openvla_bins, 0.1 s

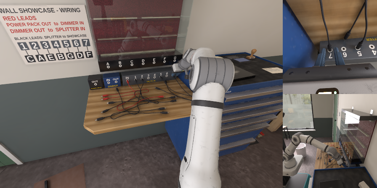R 240 -141 891, -14 29 95, -97 14 -19, 23. Base. Camera 480, 0 -81 -59

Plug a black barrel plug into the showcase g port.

126 124 121 127 130 129 54 128 128 128
